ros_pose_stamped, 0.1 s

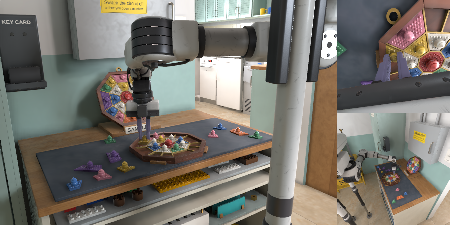R 635 314 44, 0 0 -100, -28 -96 0, 15. Base. Camera -309 513 365, 93 -29 -24, -30 -95 -3
pose: {position: {x: 0.6351, y: 0.3140, z: 0.0436}, orientation: {x: 0.990, y: -0.139, z: -0.001, w: 0.002}}
gripper: {position: 0.0154}
base: {forward: 0.0000, left: 0.0000, turn_left: 0.000}

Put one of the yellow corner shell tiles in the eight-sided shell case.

pose: {position: {x: 0.6351, y: 0.3140, z: 0.0416}, orientation: {x: 0.990, y: -0.139, z: -0.001, w: 0.002}}
gripper: {position: 0.0254}
